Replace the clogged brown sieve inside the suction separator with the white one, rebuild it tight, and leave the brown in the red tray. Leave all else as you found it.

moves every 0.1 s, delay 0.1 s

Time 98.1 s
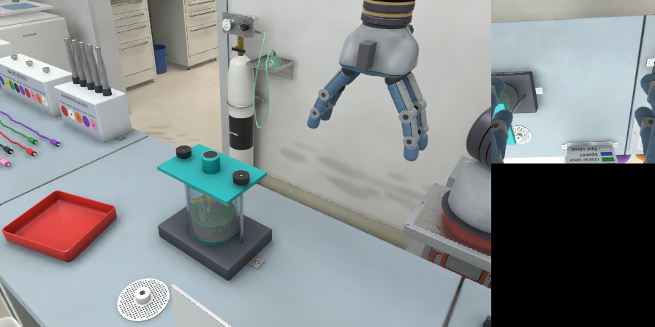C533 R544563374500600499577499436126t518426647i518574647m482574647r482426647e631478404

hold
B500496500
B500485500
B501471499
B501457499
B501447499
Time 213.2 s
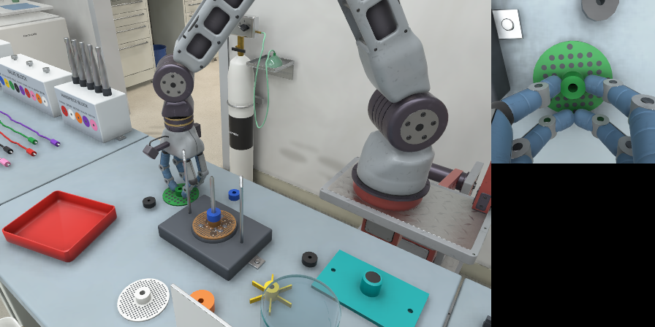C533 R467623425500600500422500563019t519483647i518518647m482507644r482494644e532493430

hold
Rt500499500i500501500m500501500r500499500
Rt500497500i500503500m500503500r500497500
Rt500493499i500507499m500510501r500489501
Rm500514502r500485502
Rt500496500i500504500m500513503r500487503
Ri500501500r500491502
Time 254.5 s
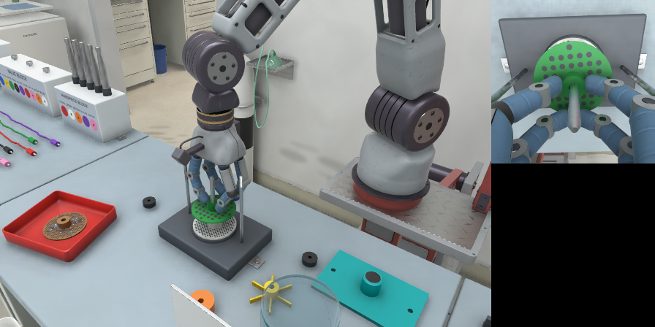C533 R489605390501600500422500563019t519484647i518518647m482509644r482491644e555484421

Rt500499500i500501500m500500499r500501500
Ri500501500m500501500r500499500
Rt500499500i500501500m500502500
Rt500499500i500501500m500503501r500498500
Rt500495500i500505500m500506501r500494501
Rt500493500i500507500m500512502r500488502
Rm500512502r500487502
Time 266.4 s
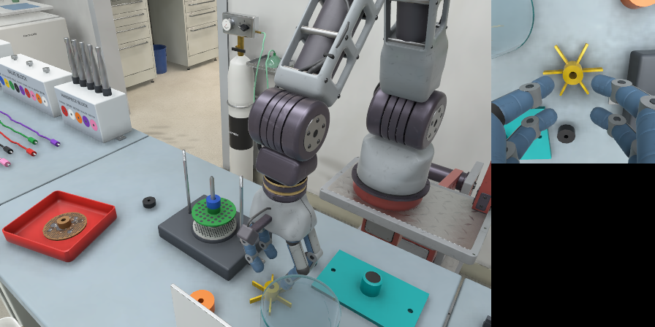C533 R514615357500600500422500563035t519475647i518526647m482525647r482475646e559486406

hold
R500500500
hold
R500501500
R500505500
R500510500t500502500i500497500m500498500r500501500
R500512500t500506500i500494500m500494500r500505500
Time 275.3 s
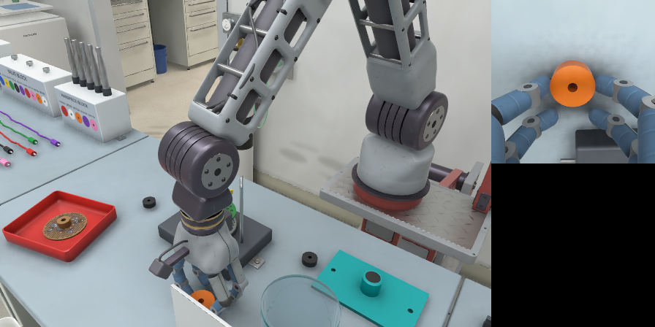C533 R486622350500600500422500563038t519473647i518527647m482522645r482478645e539497396

Rt500519494i500475492m500486495r500514495
R500499500m500493498r500507498
R500494500
R500486500t500517495i500476492m500498500r500502500
R500473500t500515495i500477492m500499500r500501500
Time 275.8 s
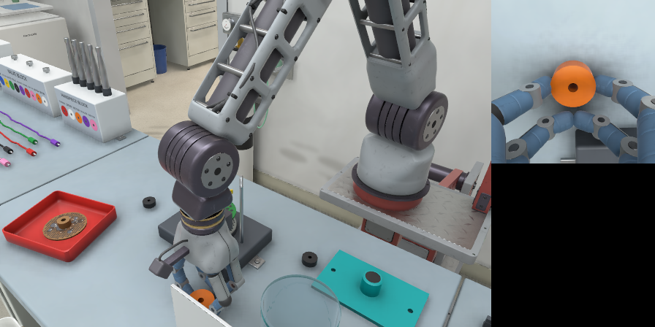C533 R486622350500600500422500563035t519475646i518526646m482506640r482494640e540497396

R500462501t500514496i500479494m500500501r500499501
R500453503t500513496i500480494m500502501r500498501
R500449506t500512497i500482495m500503501r500497501
R500449514t500511497i500483495m500503501r500497501
R501453522i500484496m500503501r500497501
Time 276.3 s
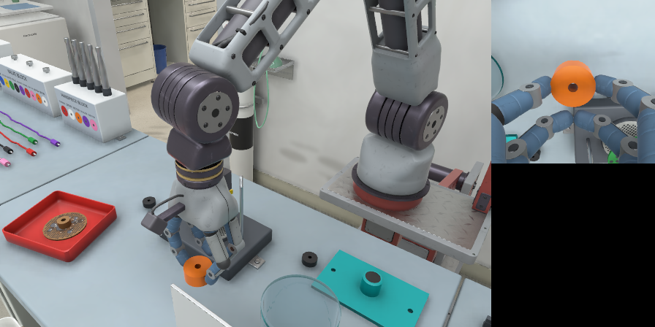C533 R486601352500600500422500563036t519475647i518526647m482508642r482492642e548490403

R502459531t500511497r500497501
R503465538
R503471544i500483495r500499500
R503477547t500512497i500482495m500499500r500502500
R503485548t500513496i500481494m500498499r500503499
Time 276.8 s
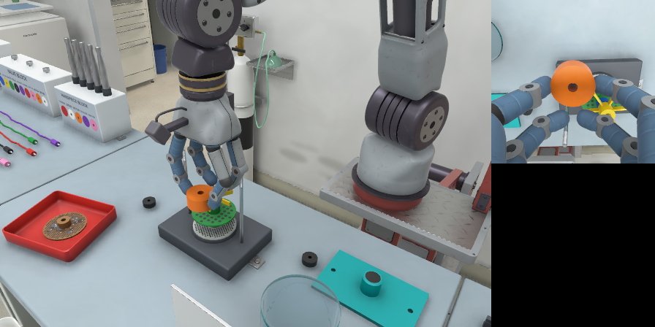C533 R487581369500600499422500563036t519474647i518526647m482511643r482488643e560483418

R503493545
R503506535i500482495m500499500r500501500
R502517524t500511496i500483495m500501500r500499500
R501521512t500511497i500484496m500502501r500498501
R500517505t500510497r500497501
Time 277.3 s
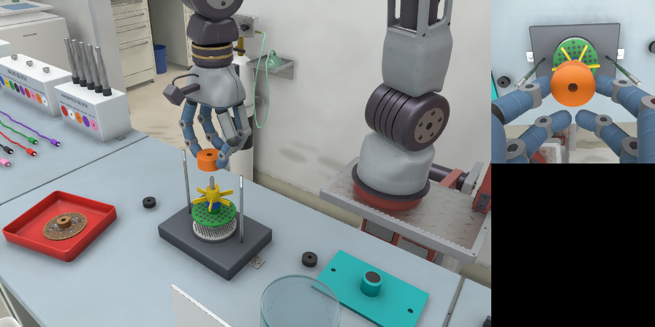C533 R489580389500600499422501563036t519475647i518526647m482510642r482490642e567480426

R500509500t500511497i500483495m500501500r500499500
R500503500t500512497i500482495m500499500r500501500
Rm500498499r500502499
Rt500513496i500481494r500502499
Rt500512497i500482495m500500499r500500499
R500503500t500511497i500484496m500501501r500499501
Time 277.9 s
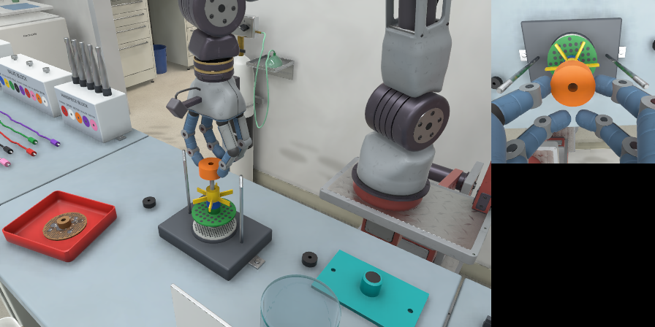C533 R489585390500600500422500563036t519475647i518526647m482510642r482490642e565481426

R501506500m500502501r500498501
R501509500
R500510499
R500512499t500510497i500485496m500502500r500499500
R500512500
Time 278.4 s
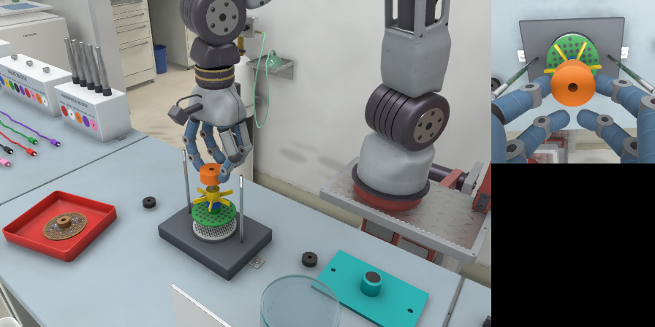C533 R489588390500600500422500563036t519474647i518526647m482511643r482489643e564481425

R500510501m500501500
R500508500t500508498i500488497m500499500
R500505500t500503499i500496499m500499500
Rt500499500i500501500m500499500
Rm500501500r500499500
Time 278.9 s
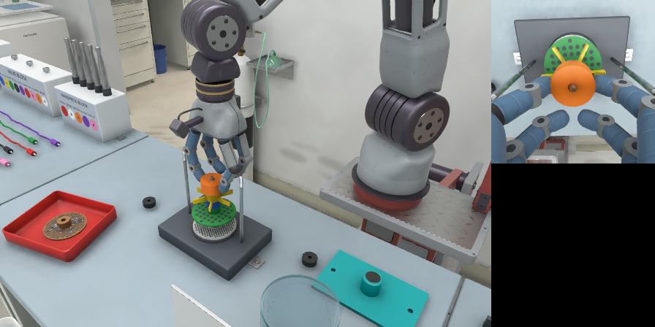C533 R489593390500600500422500563037t519474647i518527647m482512643r482488643e562481424

Rt500499500i500501500m500502500
Rt500499500m500503500r500498500
Rt500497500i500503500m500504500r500496500
Rt500494500i500506500m500511502r500489502
Rt500493500i500507500m500517503r500483503
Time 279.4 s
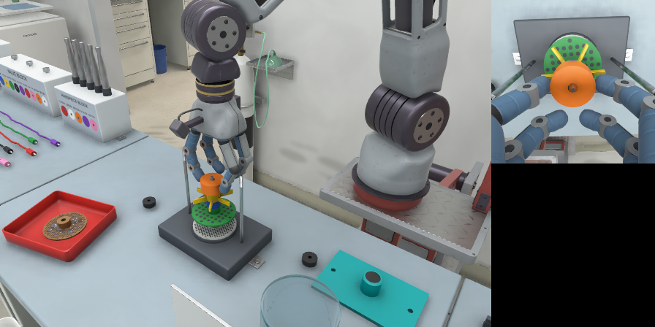C533 R489593390500600500422500563041t519472647i518529647m482514643r482486643e562481424

Rt500496500i500505500m500516503r500484503
Ri500501500
Rm500505501r500494501
Rm500503501
Rm500502500
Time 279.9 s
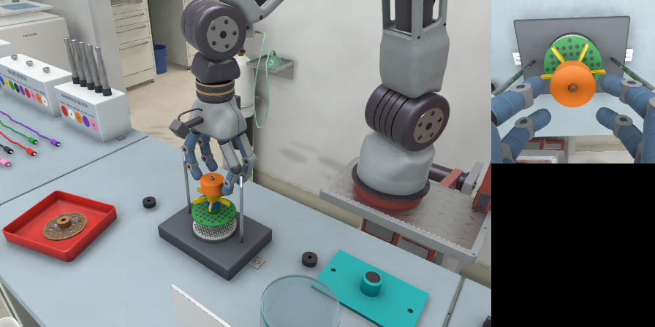C533 R489593390500600500422500563053t519466647i518534647m482532646r482467646e562481424

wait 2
R500494500t500497500i500503500m500503500r500497500
R500486500t500494500i500506500m500507500r500493500
R500473500500498500500t500491500i500509500m500510500r500490500
R501465498500496500500t500489500i500511500m500511500r500489500
R503463492500492500500t500489500i500512500m500512500r500488500
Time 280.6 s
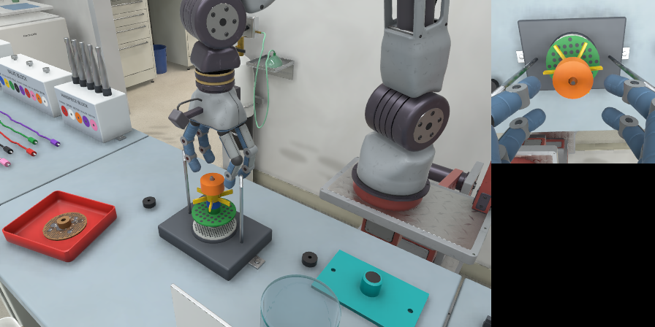C533 R489587390500600500422500562063t519460647i518539647m482539646r482461647e565481425

R506470484500488500500t500489500i500512500m500512500r500488500
R512484472500484500500t500489500i500512500m500512500r500488500
R517498462500482500500t500489500i500512500m500511500r500488500
R519509455501481499500t500491500i500509500m500509500r500491500
R520513453500480499500
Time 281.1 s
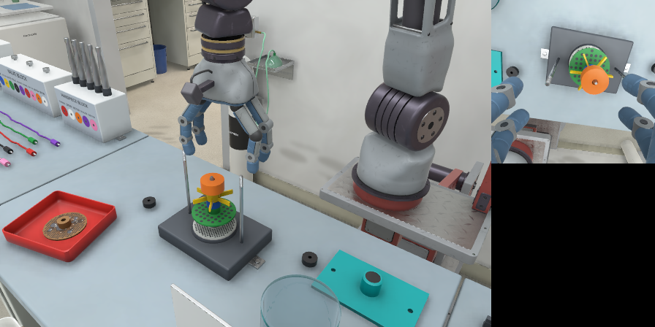C533 R494575379499600500409500542099t519442647i518557647m482557647r482443647e570480425

R521514452500479500500i500502499
R521514452499479500500i500501499
R521514452499480500500
R521514453499480499500
R521514452500479499500
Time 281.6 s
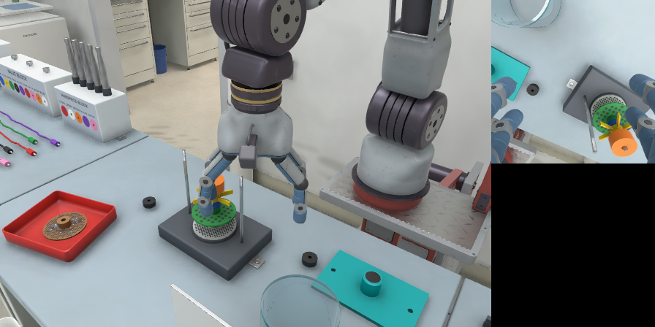C533 R505582354500600500400500507110t519437647i518563647m482562647r482438647e566482415

R520515452500479500500
R520514455499481500500
R517511461499483500500
R512508471499487500500
R508506482499492499500
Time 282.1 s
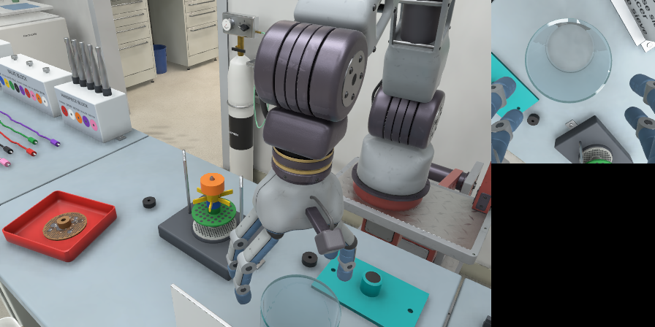C533 R515589330500600501404500471110t519437647i518563647m482563647r482438647e563487401

R504502492
R501501497500499500500
R500500500
hold
hold
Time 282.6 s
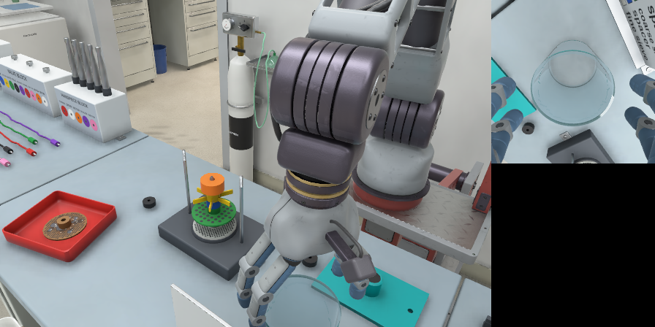C533 R517591325500600500407500464110t519437647i518563647m482563647r482438647e562488397

hold
R500505500
R500511500
R500517500
R501519501t500502500i500498500m500499500r500500499
R500517500t500506500i500494500m500495500r500504500
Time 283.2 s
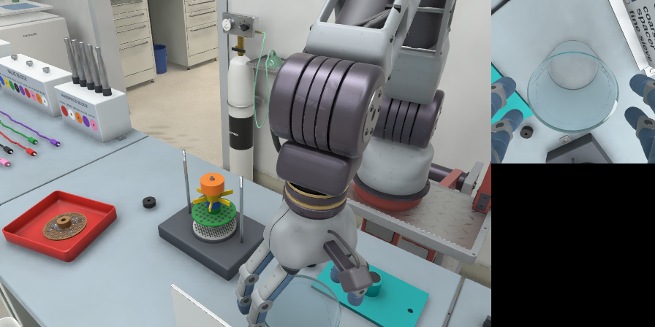C533 R517595326500600500407500464110t519437647i518563647m482563647r482438647e561489396

R500513500t500509500i500491500m500492500r500507500
R500507500t500510500i500490500m500490500r500510500
Rt500508500i500489500m500489500r500511500
Rt500505500i500489500m500489500r500511500
R500500500t500502500i500500501m500495500r500505500
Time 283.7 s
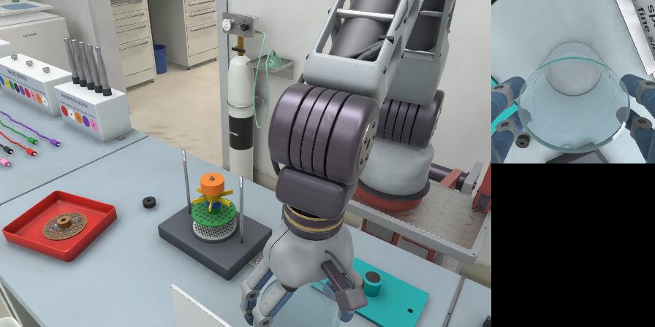C533 R517600326500600500407500464087t519448647i518552646m482552647r482448647e560490394

Rt500497500i500495500m500496500r500505500
Rt500503500i500486500m500487500r500514500
Rt500510500i500477498m500479499r500522499
Ri500477499m500478499r500523499
Ri500479499r500524499
Rm500480499
R500499500
R500493500
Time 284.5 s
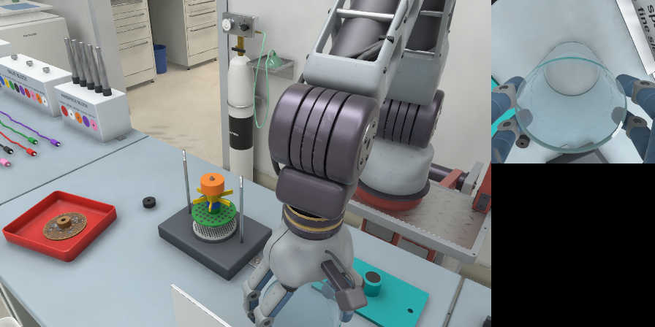C533 R517600326500600500407500464084t519448647i518548647m482548647r482449647e560490394

R500484500500499500500
R500469500500497500500
R499456501500494500500
R497447504500493500500
R495446508500492500500
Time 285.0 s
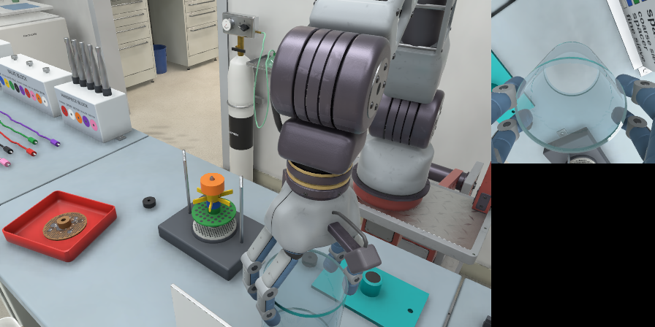C533 R517586326500600500409500459084t519448647i518548647m482548647r482449647e563487398

R491448516500492500500
R487452525501492500500
R482460534501492500500
R479468540500492500500
R476475545500493499500
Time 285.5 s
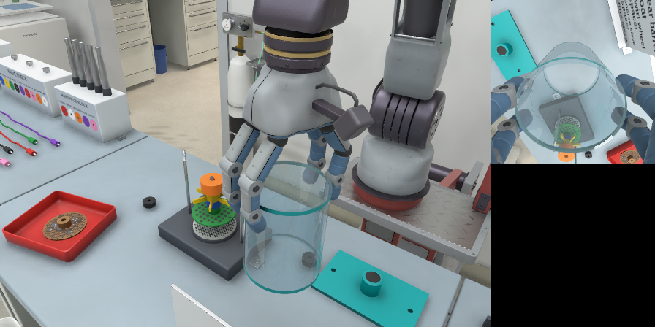C533 R511561338500600500416500446084t519448647i518548647m482548647r482449647e567483410

R475481547501492499500
R475484548501492500500
R475485549501492501500
R475484549501492500500
R474487548501492500500
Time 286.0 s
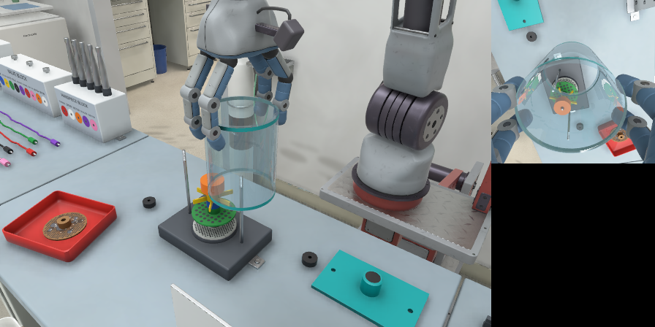C533 R498552363500600500425500434084t519448647i518548647m482548647r482449647e570480422

R475494547500493500500
R478504543500493500500
R483520533501494500500
R489531521501494501500
R495530510501495501500
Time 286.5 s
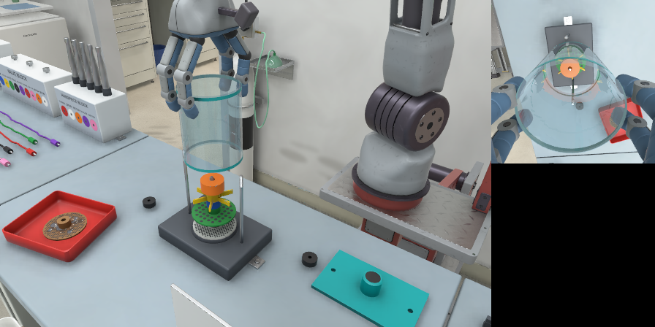C533 R487554384501600500434500425084t519448647i518548647m482548647r482449647e570480427

R499520504500497500500
R500510500
R500503500
hold
hold
R499503500
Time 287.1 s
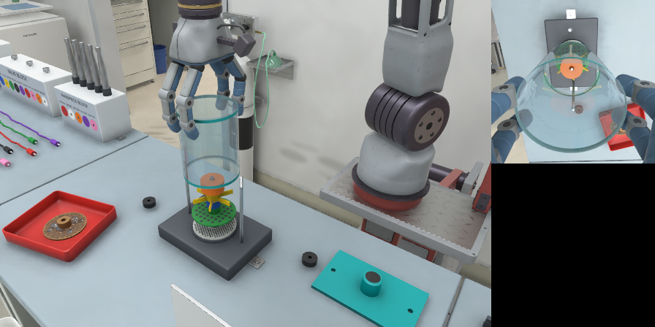C533 R486562386500600500437500423084t519448647i518548647m482548647r482449647e568480427

R499507500
R499510500
R500511500
R500517500
R501522500
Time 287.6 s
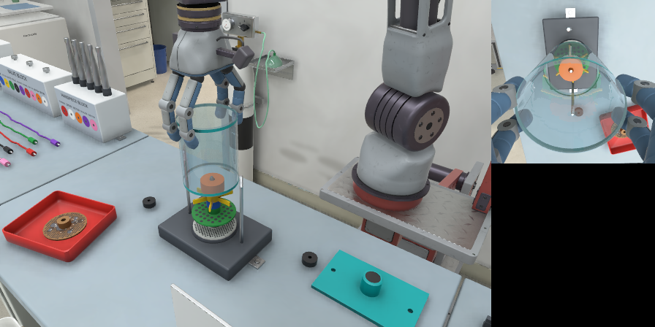C533 R486567386500600500437500423084t519448647i518548647m482548647r482449647e567480426

R500527500
R500529500
R500531500
R500530500
R500530500
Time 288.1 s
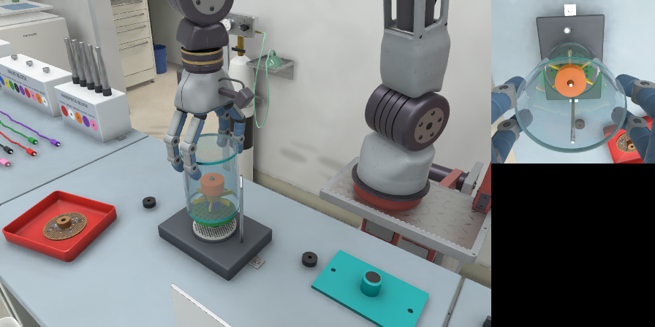C533 R486582386500600500437500423084t519448647i518548647m482548647r482449647e563481424

R501527500
R501520500
R500513500t500508500i500485499m500486499r500518499
R500506500t500503500i500495500m500495500r500506500
Rt500499500i500501500m500501500r500499500
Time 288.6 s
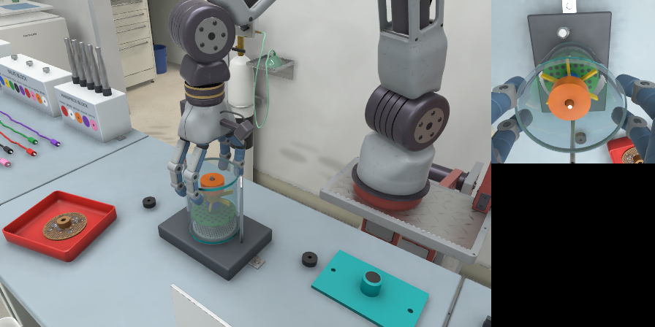C533 R486593386500600500437500423084t519448647i518548647m482548647r482449647e558483422

hold
Rt500499500
Rt500499500i500501500m500501500r500499500
Rt500497500i500503500m500503500r500497500
Rt500494500i500509500m500509500r500493500
Rt500492500i500511500m500511500r500491500
Rt500493500i500510500m500510500r500492500
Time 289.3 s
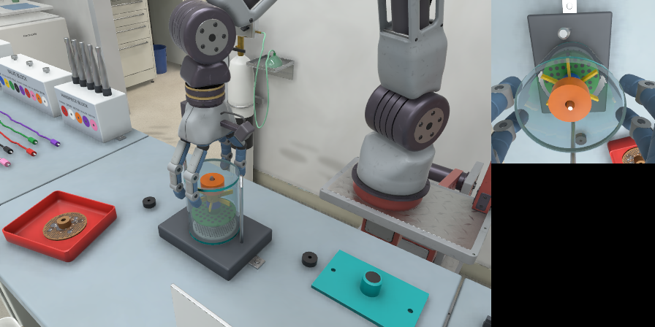C533 R486593386500600500437500423097t519442647i518555647m482555647r482442647e558483422

Rr500496500
Rt499499500r500499500
hold
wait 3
R500494500t500505500i500497500m500498500r500503500
R500486500500499500500t500508500i500494500m500494500r500507500
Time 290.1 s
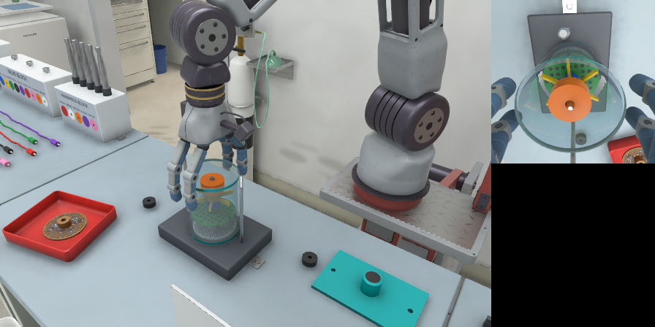C533 R486593386500600500437500423110t518437647i518562647m482562647r482437647e558483422

R500473500500496500500t500511500i500491500m500491500r500510500
R502465499500492500500t500509500i500490500m500489500r500511500
R509468495500488500500t500506500i500489500m500489500r500511500
R518478490500484500500t500504500i500489500m500489500r500511500
R529493484500480500500t500504500i500489500m500489500r500512500
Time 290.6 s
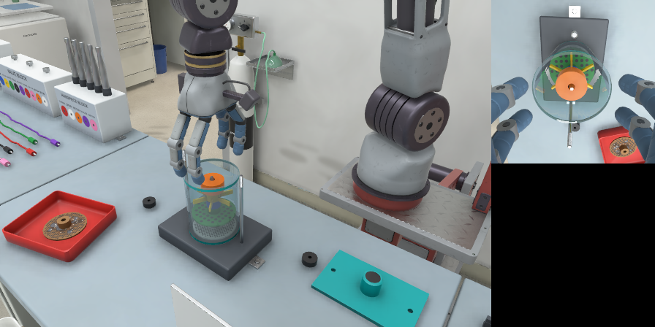C533 R487580385500600500445500416085t518450647i518551647m482550647r482450647e565481424

R537506479500477500500t500506500i500489500m500489500r500512500
R542516476500475500500t500507500i500488500m500489500r500512500
R544519476500474499500t500508500i500488500m500488500r500511500
R544519476500473499500t500508500i500495500m500495500r500505500
R544519476500473500500t500509500i500495500m500495500r500504500
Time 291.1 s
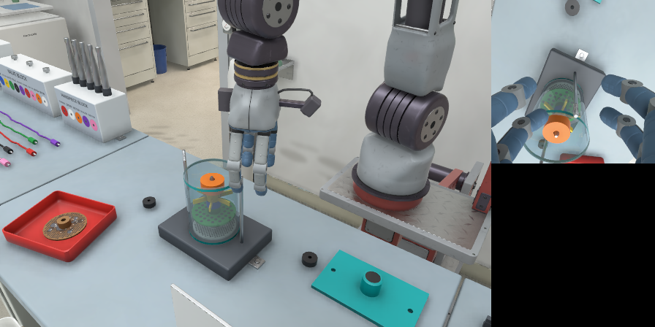C533 R507583375500600500484500401059t518459647i518534647m482534647r482467647e574479426

R544519476500474500500
R544519476500474499500t500503499i500492498m500492498r500507499
R544519476500473499500t500502500i500499500m500499500r500501500
R544519476499473499500t500504500i500501500
R543521477499473499500t500506499i500495499m500495499r500505499
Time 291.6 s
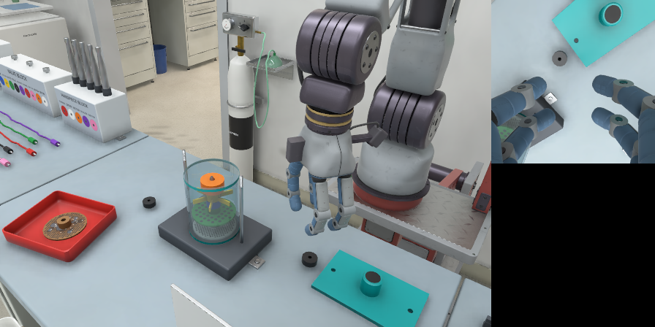C533 R530593362499600501533501405043t518467646i518526646m482527646r482473646e578479424

R540525478500474499500t500502500i500501500m500501500r500499500
R532531483500476499500
R522534489499478499500
R511529495499484499500
R504519498500490500500i500501500
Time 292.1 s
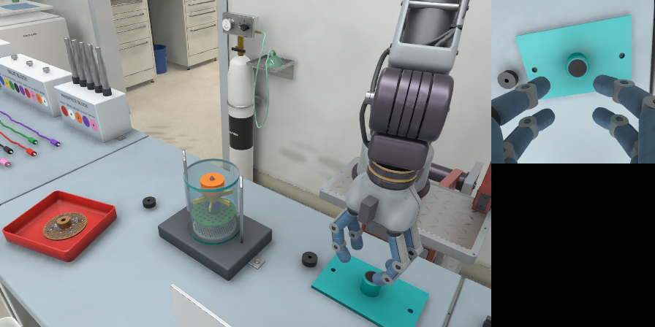C533 R548607352500600500571500430041t518471647i518528646m482528647r482472646e576481415

R501509499500495500500
R500503500
hold
hold
R500504500
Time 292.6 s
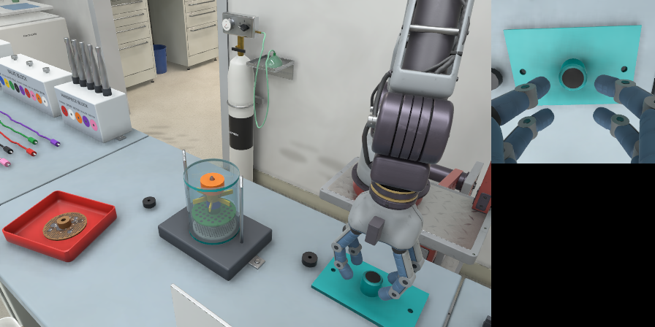C533 R549613352500600500578500437042t518471647i518529646m482529647r482472646e575482411

R500509500500501500500
R500514500
R500517500t500502500i500499500m500498500r500501500
R500516500t500505500i500495500m500495500r500505500
R500511500t500509500i500492500m500491500r500508500
